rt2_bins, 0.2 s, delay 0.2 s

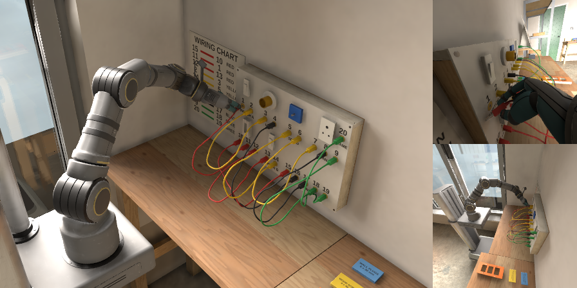R 627 120 265, 78 -3 -62, -4 -100 0, 0, tips 3 34 101, 18 46 104, 5 38 52. Base. Camera -215 -812 993, 52 64 -57, 77 -63 0

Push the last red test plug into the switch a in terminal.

0 131 129 128 128 128 128 255 128 128 128 128 128 128 128 128 128 128 128 128
